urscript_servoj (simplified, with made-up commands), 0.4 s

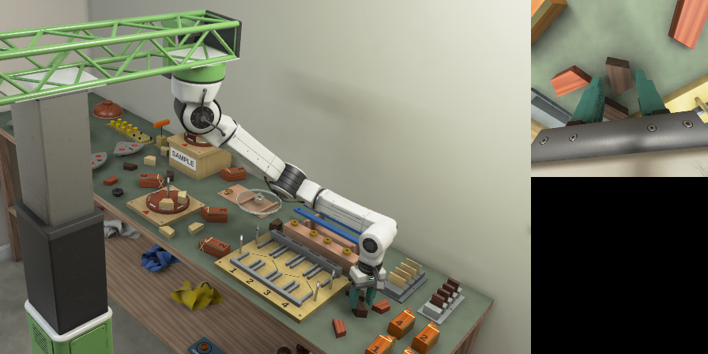R joints 26 48 67 63 -44 -87 -145, 583 -486 47, 0 0 -100, -90 44 0, 44. Torso joints 608. Base. Camera -601 -1085 1126, 66 58 -48, 69 -72 10
servoj([0.4544, 0.8437, 1.1777, 1.1016, -0.7593, -1.5270, -2.5376])
rq_move(136)
set_torso([0.608])
set_base([0.000, 0.000, 0.0000])

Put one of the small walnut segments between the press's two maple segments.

servoj([0.4662, 0.8254, 1.1730, 1.0618, -0.7431, -1.4888, -2.5204])
rq_move(135)
set_base([0.000, 0.000, 0.0001])
